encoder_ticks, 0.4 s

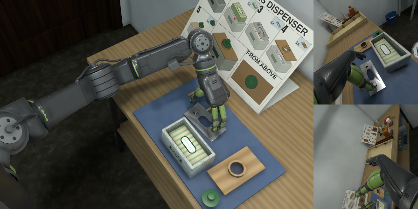R joints 101 33 -65 130 -136 87 -3, 456 2 1228, 55 83 -4, 78 -53 -34, 96, tips 15 -12 123, 21 106 124, 4 106 125, -13 107 122, -28 104 102. L joints 47 52 -14 55 85 -97 -62, 499 466 849, -10 -11 -99, -61 79 -3, 96, tips 15 11 123, 24 -104 124, 7 -105 125, -10 -40 66, -21 -39 59. Torso joints 344. Base. Camera 391 -97 1741, -4 55 -83, 100 6 0
3201,2428,1312,3531,496,3037,2010,96,15,-12,123,21,106,124,4,106,125,-13,107,122,-28,104,102,2585,2639,1894,2676,3012,950,1340,96,15,11,123,24,-104,124,7,-105,125,-10,-40,66,-21,-39,59,344,0,0,2048

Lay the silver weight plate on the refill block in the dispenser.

3201,2428,1312,3531,496,3036,2010,96,15,-12,123,21,106,124,4,106,125,-13,107,122,-28,104,102,2574,2630,1893,2656,3007,966,1317,96,16,12,123,24,-104,124,7,-105,125,-10,-40,66,-21,-39,59,344,0,0,2048
